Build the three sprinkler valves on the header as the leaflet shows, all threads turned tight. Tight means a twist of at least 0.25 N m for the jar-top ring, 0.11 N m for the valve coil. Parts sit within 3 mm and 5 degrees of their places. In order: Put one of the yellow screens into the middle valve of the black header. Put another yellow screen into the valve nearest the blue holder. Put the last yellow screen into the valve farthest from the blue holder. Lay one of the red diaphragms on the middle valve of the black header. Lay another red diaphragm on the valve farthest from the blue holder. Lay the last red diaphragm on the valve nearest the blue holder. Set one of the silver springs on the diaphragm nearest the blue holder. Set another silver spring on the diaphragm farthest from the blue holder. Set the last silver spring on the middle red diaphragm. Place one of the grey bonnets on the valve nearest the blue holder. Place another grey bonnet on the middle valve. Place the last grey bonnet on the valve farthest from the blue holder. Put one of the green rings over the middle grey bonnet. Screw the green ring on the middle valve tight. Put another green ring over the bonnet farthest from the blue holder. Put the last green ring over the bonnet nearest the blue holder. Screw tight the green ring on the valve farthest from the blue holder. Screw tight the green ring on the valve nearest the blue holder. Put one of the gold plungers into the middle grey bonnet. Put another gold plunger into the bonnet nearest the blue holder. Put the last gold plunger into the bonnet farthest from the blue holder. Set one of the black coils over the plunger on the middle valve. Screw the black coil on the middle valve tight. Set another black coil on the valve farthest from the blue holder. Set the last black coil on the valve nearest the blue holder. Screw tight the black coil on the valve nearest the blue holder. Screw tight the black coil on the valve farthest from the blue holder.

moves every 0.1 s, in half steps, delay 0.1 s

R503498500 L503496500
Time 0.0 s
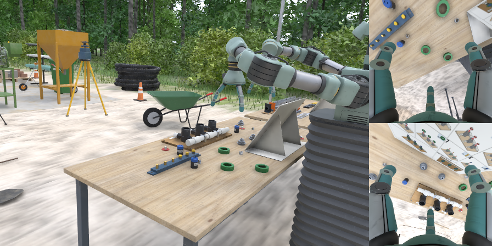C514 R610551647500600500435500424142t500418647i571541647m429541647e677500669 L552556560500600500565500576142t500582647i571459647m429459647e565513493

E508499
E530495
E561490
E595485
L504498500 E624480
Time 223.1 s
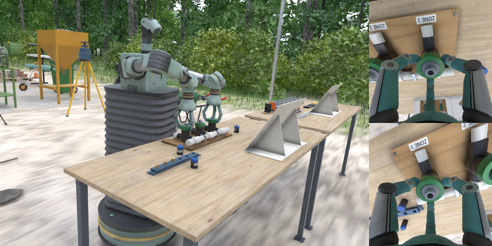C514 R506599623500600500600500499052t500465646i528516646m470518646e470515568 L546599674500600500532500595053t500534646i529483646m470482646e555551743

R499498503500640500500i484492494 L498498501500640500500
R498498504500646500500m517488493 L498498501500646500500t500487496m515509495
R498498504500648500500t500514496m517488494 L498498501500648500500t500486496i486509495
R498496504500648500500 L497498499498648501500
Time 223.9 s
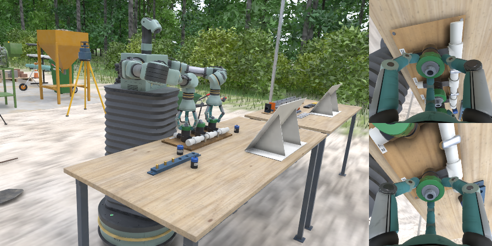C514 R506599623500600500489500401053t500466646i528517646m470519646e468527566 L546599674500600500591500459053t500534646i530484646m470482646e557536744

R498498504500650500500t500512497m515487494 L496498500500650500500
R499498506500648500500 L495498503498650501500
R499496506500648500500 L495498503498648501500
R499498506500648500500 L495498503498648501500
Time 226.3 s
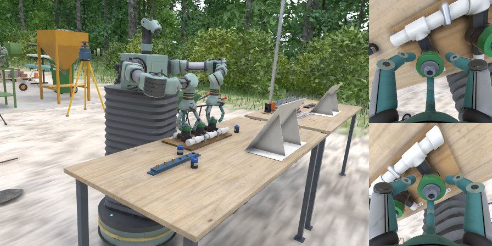C514 R506600624500600500401500512069t500457646i537521646m464522646e467539566 L545599674500600500457500409069t500543646i537479646m463479646e557524742

R499496503500352500500 L498498501500352500500
R499498503500354500500 L498498501500356500500
R498498501500356500500e506474501 L498498501500356500500
R497498502500356500500 L498498501500356500500e498546501
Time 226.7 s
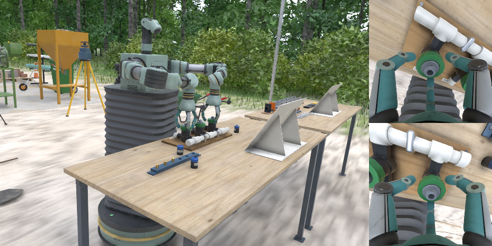C514 R506599624500600500436500423069t500457646i537521646m464522646e468530566 L545599674500600500553500415069t500543646i537479646m463479646e557532743

R497498502500354500500 L498498501500354500500
R498496501500352500500 L499498503500352500500
R498496501500352500500 L499498503500352500500
R498496501500352500500 L499498503500352500500
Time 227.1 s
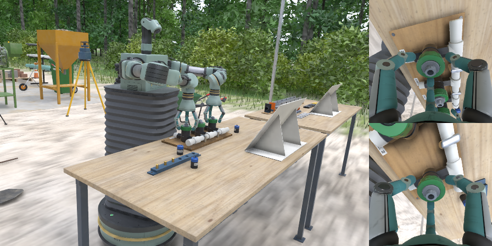C514 R506600624500600500508500400069t500457646i537521646m464522646e468526566 L546599674500600500597500476069t500543646i537479646m463479646e557538744

R498498501500352500500 L499498503500352500500
R498498501500352500500 L498496501500352500500
R498498501500356500500t500505500i496498500m503497500 L498498501500356500500t500495500i496503500m504502500
R498496501500366500500 L498498501500366500500
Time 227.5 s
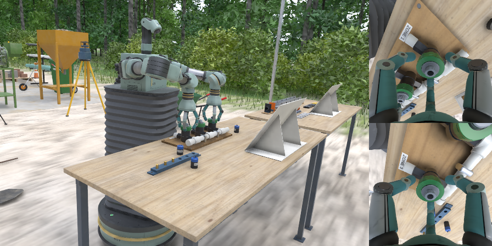C514 R506599624500600500582500443069t500457646i537521646m464522646e469520567 L546599674500600500580500561069t500543646i537479646m463479646e556545744

R498498501500390500500t500505500m504498500 L498498504500390500500t500495500i496502500m504502500
R498496501500432500500t500505500i496498500m504498500 L498498501500432500500t500495500i496502500m504502500
Lt500495500i496502500m504502500
R498498501500492500500t500499500i497498500m503498500 L498498501500492500500t500499500i498501500m502501500
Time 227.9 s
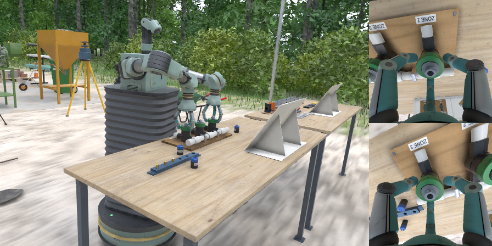C514 R506599623500600500600500508059t500463647i533519646m467519646e470515568 L546599674500600500523500597059t500537646i532481646m467481646e555551743

R499498503t500509497i490494497m511494497 Lt500491498i488507497m512507497
Rt500520493i478487491m524487491 Lt500483494i478512491m522513491
R499498503498514501500t500527490i471483486m531483485 L499498503500514500500t500481493i476513490m523514490
R499496503500550500500t500524492i474485488m529484487 L498496501500550500500t500485495i480510492m519512492
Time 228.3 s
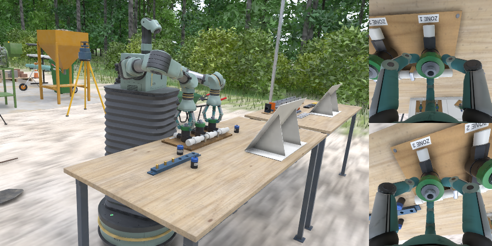C514 R506600623500600501599500512053t500465646i529516645m469517646e470515569 L546600674500600500520500598052t500534646i530483646m470482646e555551743

R499496503500590500500t500521493i476487490m526486489 L498496501500590500500t500487496i482510494m518510494e506478501
R499496503500622500500t500519493i478488491m523487490 L498496501500622500500t500488496i484509494m517509494
R499498503500640500500t500517494i480489492m521488491 L498496501500638500500i485509495m516508495
R499496503500646500500t500516495i481490493m520488492 L498496501500646500500t500489497i485508495
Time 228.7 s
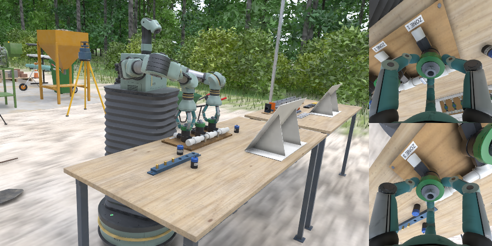C514 R506600623500600500592500460052t500466646i529516645m470518646e469518568 L546600674500600500567500574053t500534646i530483646m469483646e556548743

R498496504500648500500i482491493 L498496501498648501500
R498498504500648500500t500515496m519489493 L498496501498650501500
R499498506500650500500i483490494 L498498501498650501500
R499498506500650500500t500514496i484490494 L496498500499648498500i486508495m515507495
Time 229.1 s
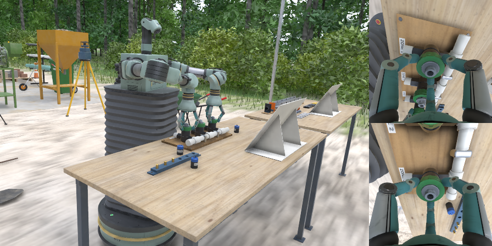C514 R506600623500600500527500404053t500466646i529517646m469518646e468524566 L546600674500600500600500494053t500534646i530483646m470483646e557540744

R498498504500650500500t500512496m517489494 L496496500499648498500
R499498503500648500500t500511496i485491495m516489494 L496496500500648500500m514507495
R499498503500648500500t500510497i486492496m515489495 L497496502500650500500i485507495
R498498504500648500500m514489495 L497498502500650500500
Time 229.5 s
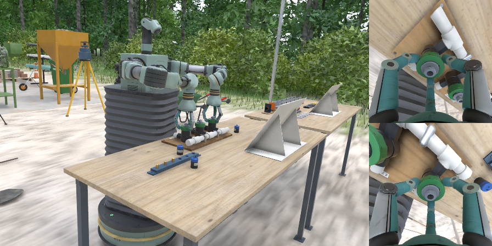C514 R506600623500600500441500419053t500467646i530518646m470519646e467531566 L546600674500600500558500419053t500534646i531484646m470483646e557532743

R499498506500650500500i485492495 L495496503500648500500
R499498506500650500500i486492495 L495496503500648500500
R499498506500650500500t500509497m514490495 L495496503500648500500
R499498506500648500500 L496498505500650500500
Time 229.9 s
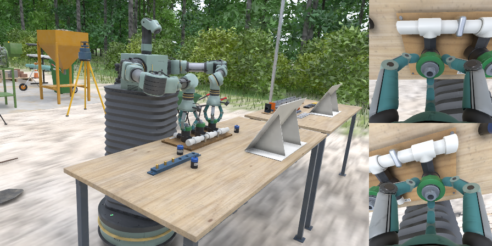C514 R506600623500600500400500495053t500467646i530518646m470519646e466538566 L546600674500600500473500404053t500534646i531483646m470482646e557525742

R499498506500648500500 L496496505500650500500
R500498504500648500500t500511497i482493495m514489495 L496496505500648500500
R500498504499648498500t500513496i481493494m514488494 L498496504500648500500
R500498504499648498500m515488494 L498496504500648500500
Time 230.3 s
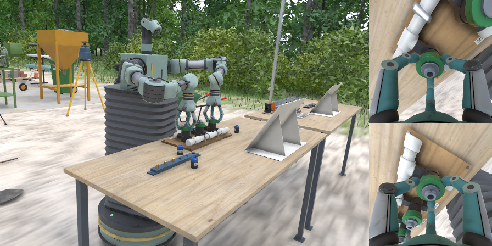C514 R506600623499600500434500575053t500466646i531517646m471519646e466546566 L545600674500600500408500460053t500533646i531483646m470482646e557519741

R500498504499640498500t500508498i488495497m509493497 L498498504500640500500t500494498i491505497m508505497
R500498504500616500500t500501500i498499500m502499500 L499496506500614500500t500499500i499501500m502501500
R500498504500572500500t500499500i501501500m499501500 L499496506500572500500t500501500i501500500m499500500
R499498503500512500500t500498500i502502500m498502500 L499496503500512500500t500503500i502500500m499499500
